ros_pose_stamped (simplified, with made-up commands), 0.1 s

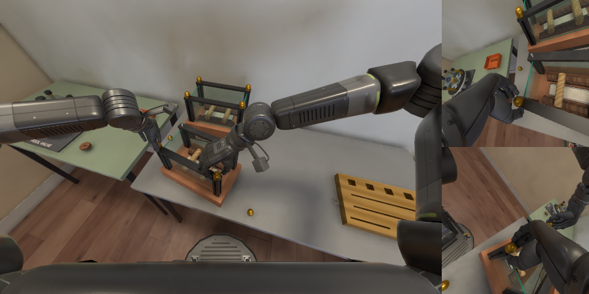R 307 14 219, 0 -1 -100, -12 99 -1, 31, tips 15 24 125, 21 70 126, 4 70 125, -12 70 122, -27 72 109. L 428 234 220, -17 -5 -98, -95 -27 18, 30, tips 15 -24 124, 21 -70 125, 4 -69 125, -12 -70 122, -28 -72 109. Base. Head 0 51. Camera 69 1 655, 62 0 -78, 0 -100 0
right_pose: {position: {x: 0.3074, y: 0.0137, z: 0.2194}, orientation: {x: 0.062, y: -0.998, z: 0.003, w: 0.000}}
right_gripper: {position: 0.0311}
right_thumb: {thumb_x: 0.0148, thumb_y: 0.0235, thumb_z: 0.1248}
right_index: {index_x: 0.0209, index_y: 0.0696, index_z: 0.1256}
right_middle: {middle_x: 0.0042, middle_y: 0.0697, middle_z: 0.1254}
right_ring: {ring_x: -0.0125, ring_y: 0.0705, ring_z: 0.1218}
right_little: {little_x: -0.0272, little_y: 0.0723, little_z: 0.1093}
left_pose: {position: {x: 0.4280, y: 0.2338, z: 0.2205}, orientation: {x: 0.796, y: -0.598, z: -0.053, w: 0.071}}
left_gripper: {position: 0.0303}
left_thumb: {thumb_x: 0.0148, thumb_y: -0.0241, thumb_z: 0.1242}
left_index: {index_x: 0.0210, index_y: -0.0695, index_z: 0.1249}
left_middle: {middle_x: 0.0042, middle_y: -0.0693, middle_z: 0.1248}
left_ring: {ring_x: -0.0124, ring_y: -0.0704, ring_z: 0.1217}
left_little: {little_x: -0.0276, little_y: -0.0720, little_z: 0.1094}
base: {forward: 0.0000, left: 0.0000, turn_left: 0.000}
head: {pan: -0.001, tilt: 0.898}

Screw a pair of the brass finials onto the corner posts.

right_pose: {position: {x: 0.3073, y: 0.0134, z: 0.2194}, orientation: {x: 0.218, y: -0.976, z: 0.003, w: 0.000}}
right_thumb: {thumb_x: 0.0146, thumb_y: 0.0236, thumb_z: 0.1248}
right_index: {index_x: 0.0210, index_y: 0.0699, index_z: 0.1257}
right_ring: {ring_x: -0.0125, ring_y: 0.0702, ring_z: 0.1218}
right_little: {little_x: -0.0272, little_y: 0.0724, little_z: 0.1093}
left_pose: {position: {x: 0.4283, y: 0.2336, z: 0.2207}, orientation: {x: 0.876, y: -0.474, z: -0.042, w: 0.078}}
left_gripper: {position: 0.0307}
left_thumb: {thumb_x: 0.0147, thumb_y: -0.0242, thumb_z: 0.1242}
left_index: {index_x: 0.0210, index_y: -0.0696, index_z: 0.1249}
left_ring: {ring_x: -0.0124, ring_y: -0.0699, ring_z: 0.1217}
left_little: {little_x: -0.0275, little_y: -0.0719, little_z: 0.1094}
base: {forward: -0.0001, left: -0.0001, turn_left: 0.000}
head: {pan: 0.000, tilt: 0.897}
